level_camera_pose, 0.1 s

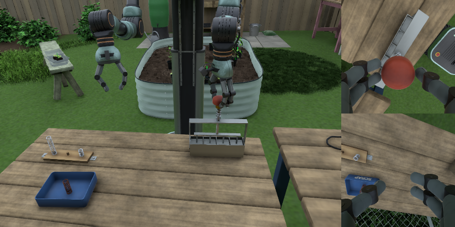R -232 350 817, 7 96 -26, 98 -2 22, 36, tips 0 -27 146, 12 26 146, -12 26 146. L 154 378 733, 0 100 0, -37 0 93, 49, tips 0 34 146, 12 -33 146, -12 -33 146. Base. Camera 618, -2 50 86, 100 4 0
R442587454507596474598498522036t500500500i500500500m500500500 L539595433500600500463500593049t500500500i500500500m500500500 B500500500

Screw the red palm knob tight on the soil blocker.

Rt500499500 L539595433500600500425500566050
